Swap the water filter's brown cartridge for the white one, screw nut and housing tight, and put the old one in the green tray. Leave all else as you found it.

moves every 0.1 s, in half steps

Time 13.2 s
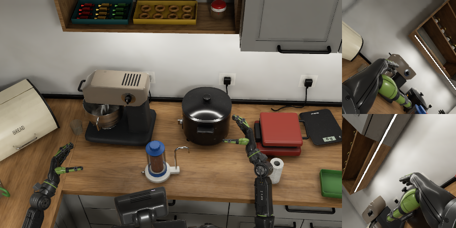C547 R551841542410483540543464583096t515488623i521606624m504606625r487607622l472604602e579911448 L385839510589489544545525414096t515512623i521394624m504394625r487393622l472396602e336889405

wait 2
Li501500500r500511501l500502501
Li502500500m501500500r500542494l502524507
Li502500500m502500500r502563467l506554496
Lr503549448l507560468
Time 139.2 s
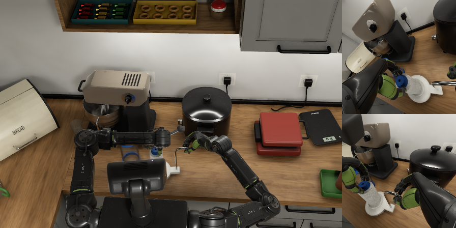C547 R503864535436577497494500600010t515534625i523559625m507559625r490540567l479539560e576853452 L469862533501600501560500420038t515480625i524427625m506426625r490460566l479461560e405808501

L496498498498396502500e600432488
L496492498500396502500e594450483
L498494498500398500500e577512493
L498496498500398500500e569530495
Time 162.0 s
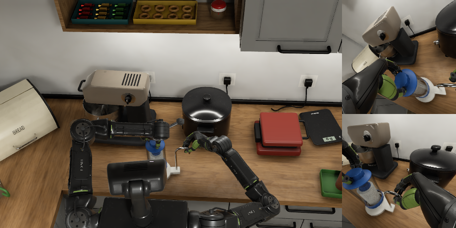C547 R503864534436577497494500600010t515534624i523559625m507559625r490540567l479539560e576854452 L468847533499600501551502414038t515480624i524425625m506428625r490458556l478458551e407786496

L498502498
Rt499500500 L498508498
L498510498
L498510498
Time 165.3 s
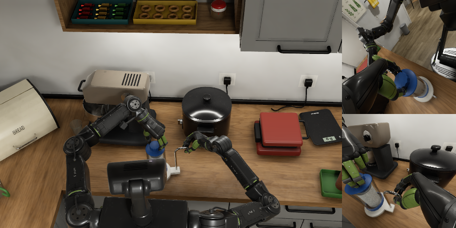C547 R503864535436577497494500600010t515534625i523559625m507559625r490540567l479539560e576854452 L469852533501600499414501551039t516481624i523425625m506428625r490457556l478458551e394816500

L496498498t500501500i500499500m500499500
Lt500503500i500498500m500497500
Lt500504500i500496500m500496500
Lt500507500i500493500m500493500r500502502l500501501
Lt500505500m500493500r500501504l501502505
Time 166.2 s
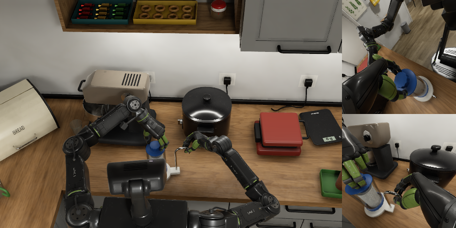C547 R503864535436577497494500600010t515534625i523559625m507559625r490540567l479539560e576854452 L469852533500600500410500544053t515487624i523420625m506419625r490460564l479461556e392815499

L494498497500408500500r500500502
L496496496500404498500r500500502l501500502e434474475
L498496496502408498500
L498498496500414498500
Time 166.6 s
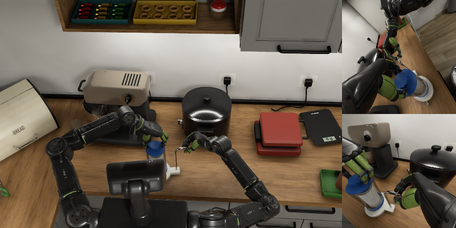C547 R502864534436577497494500600010t515534625i523559625m507559625r490540567l479539560e576854452 L468852533499600501402500478052t515487624i523420626m506419625r490460566l479461559e378810494

L500498498500416498500
L500498498500416500500
L500498498500416500500
L500498498500410500500
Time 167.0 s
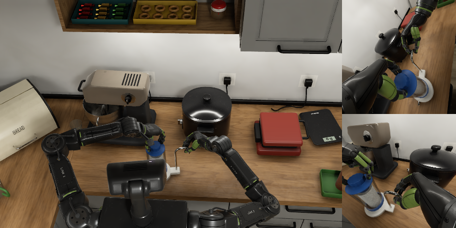C547 R503864534436577497494500600010t515534625i523559625m507559625r490540567l479539560e576854452 L468852533500600500433500426052t515487624i523420626m506419625r490460566l479461560e378802493

L500496498500402500500
L500496500502398500500
L500498500502398500500
L498498498500396500500e593482517
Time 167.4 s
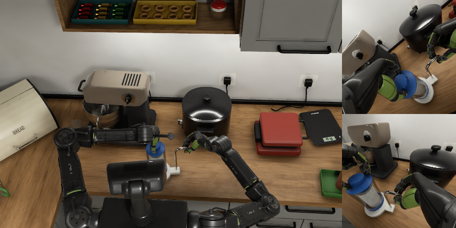C547 R503864534436577497494500600010t515534625i523559625m507559625r490540567l479539560e576854452 L469852533501600500500500400053t515488624i523420626m506419625r490460566l479461560e391798497

L498498498500396502500
L498498498500396502500e600488508
L500498498498398502500t501498500e601466496
L498498498498398502500e600456486
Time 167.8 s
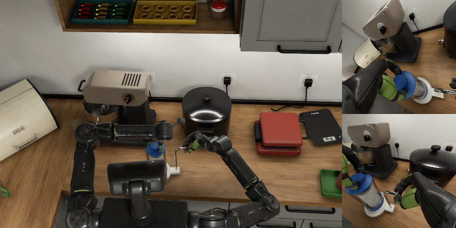C547 R503864534436577497494500600010t515534625i523559625m507559625r490540567l479539560e576854452 L469852533500600500568500427052t515487624i523420626m506419625r490460566l479461560e411794498

L498496498500396500500t500499500e590482487
L498496496502398500500
L496498496500398500500e569526495
L496498498500424500500e553512491
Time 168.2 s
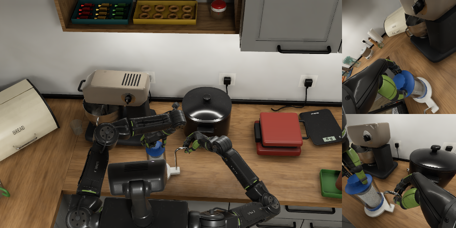C547 R503864534436577497494500600010t515534625i523559625m507559625r490540567l479539560e576854452 L469852533500600500600500495052t515486624i523420626m506419625r490460566l479461560e428793496

L498496498500466500500
hold
hold
L496498498
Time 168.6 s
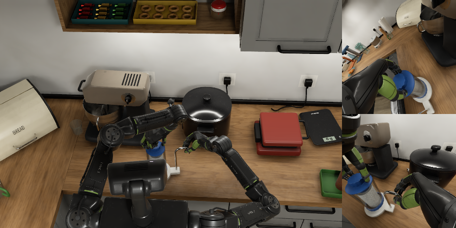C547 R503864534436577497494500600010t515534625i523559625m507559625r490540567l479539560e576854452 L469852533500600500599500510052t515486624i523420626m506419625r490460566l479461560e431794495

hold
hold
L496500500
hold
hold
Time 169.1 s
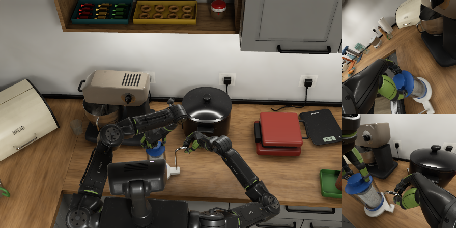C547 R503864534436577497494500600010t515534625i523559625m507559625r490540567l479539560e576854452 L469852533500600500599500510052t515486624i523420626m506419625r490460566l479461560e431794496

Lt500499500i500501500m500501500
Lt500489500i500511500m500512500
Lt500491499i500505499m500504499r500500499l500500499
Lt500496500i500504500m500501500r500501500l499500500
Lt500493499i500504499m500504499l500500499
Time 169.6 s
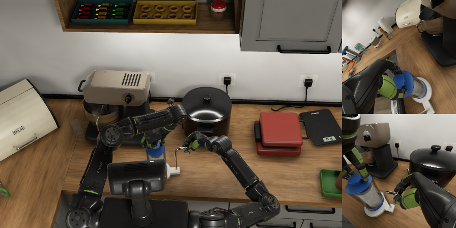C547 R503864534436577497494500600010t515534625i523559625m507559625r490540567l479539560e576854452 L469852533500600500600500510042t515482625i524426625m506423625r490460566l478461559e431794496

Lt501480496i499511498m500512497r500500498l500500498
Lt503468490i498517496m499518495r500500497l501499497
L496500496500526500500t503465488i498517495m499519494r500500497e485504505
L496500496500566500500t502469490i498515496m499517495r500500497l501499498e457506512
L496498498500592500500t501474493i499512497m500515496r500500497l501500498e445474503
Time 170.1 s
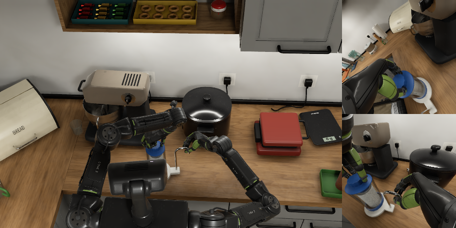C547 R503864534436577497494500600010t515534625i523559625m507559625r490540567l479539560e576854452 L469852533500600500599500488038t517480624i523429625m506425625r490460563l479460556e426794497

L494498497500600500500t500470491i499514497m500516495r500500497l500500498e444448493
L494500497500602500500t501466489i499515496m500517495r500500497l500500498
L494500497498602500500i498515496l500500498
L494500499498602500500t500467490r500499497l500499498
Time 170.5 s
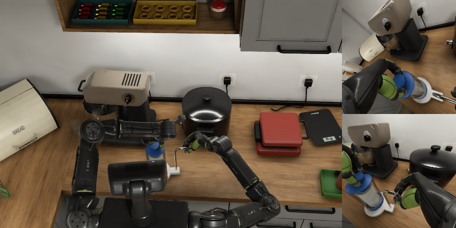C547 R503864534436577497494500600010t515534625i523559625m507559625r490540567l479539560e576854452 L469852533500600500565500424037t517480624i524430625m506426625r490460559l479460553e412786496

L492502499500602500500t500468490i498514496m500516495l500499498
L494502497500602500500t499469491i499513497e406508491
L494504497500602500500t499470491m500515496r499499499l500499499
L494504499500602500500e411526487
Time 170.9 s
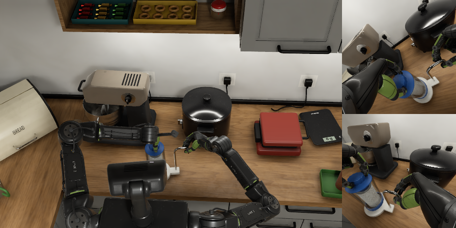C547 R503864534436577497494500600010t515534625i523559625m507559625r490540567l479539560e576854452 L469852533500600500495500400038t517481624i524430625m506426625r490459557l478459551e393787494

L494504499500602500500t499471492i498512497m500514496r500498499
L494504501500596500500e435532488
L494504501500588498500t498472492
L496504502500580498500
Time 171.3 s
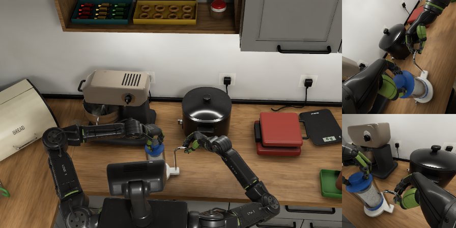C547 R503864534436577497494500600010t515534625i523559625m507559625r490540567l479539560e576854452 L469852533500600500432500427038t517481624i524430625m507426625r490457556l478458551e379793492

L496504502500578498500
L496504504500578500500e495576514
L498504504500582500500e512602521
L496506502498590500500
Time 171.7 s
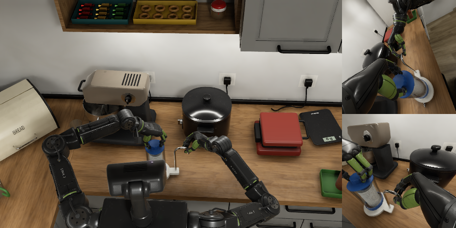C547 R503864534436577497494500600010t515534625i523559625m507559625r490540567l479539560e576854452 L468852533499600501403500476038t516481624i524430625m507426625r490457556l478458551e378808494

L498506500498582498500
L500506500498548498500
hold
hold
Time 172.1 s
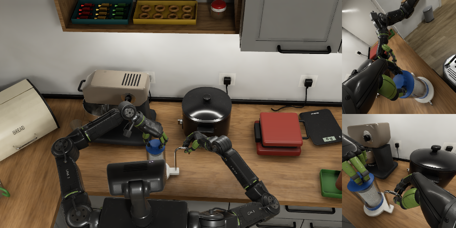C547 R503864534436577497494500600010t515534625i523559625m507559625r490540567l479539560e576854452 L468852533501600500401501514038t516481624i524430625m507426625r490457556l478458551e384814497

hold
L498504500t499482496i499508498m500509497
Lt500497500i500501500m500502500
Lt500502500i500498500m500498500
Lt500503500i500496500m500496500
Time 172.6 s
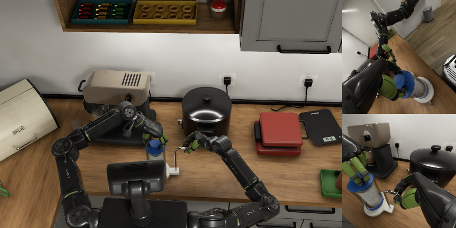C547 R503864534436577497494500600010t515534625i523559625m507559625r490540567l479539560e576854452 L468852533500600500401500514041t517483625i524428625m507425626r490457556l478458551e384814497

Lt499507500i500492500m500493500r500501501l500501501
Lt498506500i499492500m500494500r500503503l500500503
Lt498503500i499494500m500498500r500502506l500501504
Lt499499500i500498500l501503504
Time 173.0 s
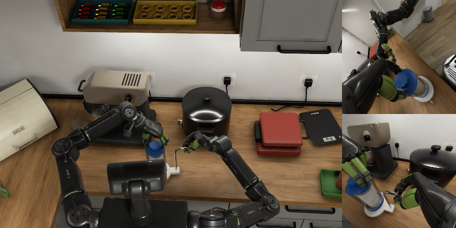C547 R503864535436577497494500600010t515534625i523559625m507559625r490540567l479539560e576854452 L468853533500600500401500514055t515489625i524419625m507418625r490460559l478459554e384814497

L498498496502486500500r500500503l501502504
L498498498502450502500i500501500m499501500r500500502l501501504
L498498498500420502500r500500502
L498498496500412498500m500501500r500500502
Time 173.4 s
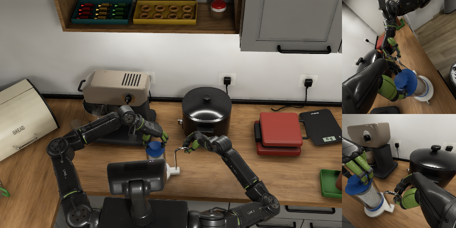C547 R503864535436577497494500600010t515534625i523559625m507559625r490540567l479539560e576854452 L468853533499600500402499481053t515487625i524419625m506419625r490460563l479461559e379811495

Rt501500499 L498498496500414498500r500500502l500500501
L498498498500414500500
L500498500500414500500r500500501e518482506
L502498498502412500500
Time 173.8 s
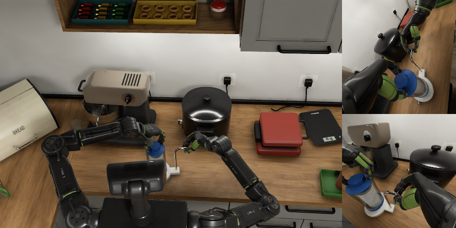C547 R503864534436577497494500600010t515534624i523559625m507559625r490540567l479539560e576854452 L468853533500600500432500427052t515487625i524419625m507420625r490460565l479461560e377804493

L500498498502406500500
L500496498500400500500e568476521
L500498498500396500500
L500498500502396502500
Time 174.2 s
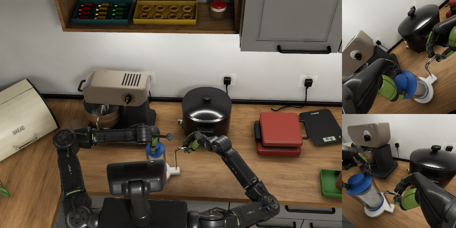C547 R502864534436577497494500600010t516534624i523559625m507559625r490540567l479539560e576854452 L468853533501600500497500400053t514488625i524419625m507420625r490460566l479461560e390801497

L498498500500396502500t501499500e597488515
L498498498500396500500t501498500e598480508
L498498496500396502500e601460496
L498498496498398502500t501497500e602448486
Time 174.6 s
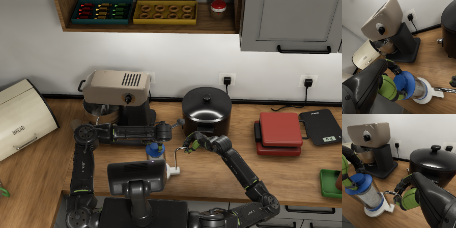C547 R503864535436577497494500600010t516534624i523559625m507559625r490540567l479539560e576854452 L468853533501600501567500425053t514488625i524419625m507420625r490460566l479461560e410796499

L498496498500396502500e594466483
L498494498500396500500t501499500e577518495
L496498498500398500500e569530497
L496500498500414500500t500501500e563512490
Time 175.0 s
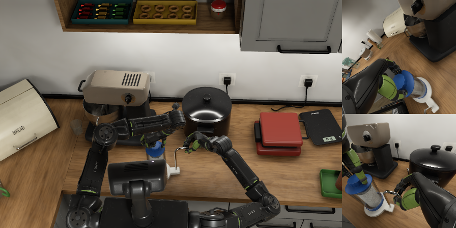C547 R503864534436577497494500600010t516534624i523559625m507559625r490540567l479539560e576854452 L468853533500600500600500493051t515486625i524419625m507420625r490460566l479461560e427795497

L498496498500454500500
hold
Rt499500500 L496498496500500500500
hold
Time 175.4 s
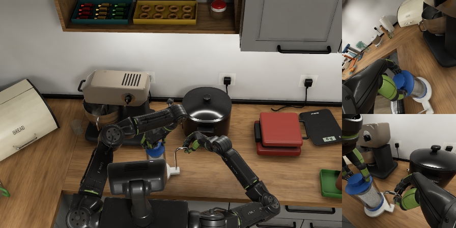C547 R503864534436577497494500600010t515534624i523559625m507559625r490540567l479539560e576854452 L469853533500600500599500513052t515487625i524419625m507420625r490460566l479461560e431794496

Lt500490500i500509500m500510500
Lt500494499i500503500m500503499
Lt500499500i500502500m500501500
Li500505500
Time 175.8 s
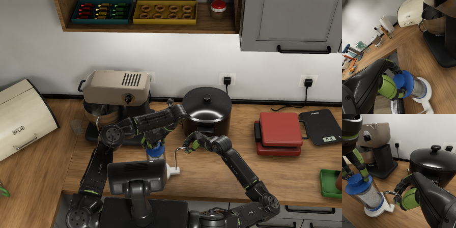C547 R503864534436577497494500600010t515534624i523559625m507559625r490540567l479539560e576854452 L468853533500600500599500513044t515482624i524424625m507422625r490460566l479461560e431794496

Li500505500
Li500505500
Lt500489498i499505499m500506498l500500499
Lt502475494i499511497m499512496r500500498l500500498
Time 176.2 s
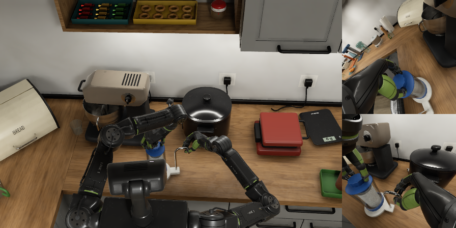C547 R503864534436577497494500600010t515534624i523559625m507559625r490540567l479539560e576854452 L468853533500600500599500513040t515481624i524428625m507424625r490460565l479461559e431794496

Lt503465488i498517495m499517494r500500497l501500497
Lt503467489
L496498496500516500500t503466489i498518495m500518495r500500497l501499497
L496500496500554500500t503467489r500500497e465506511
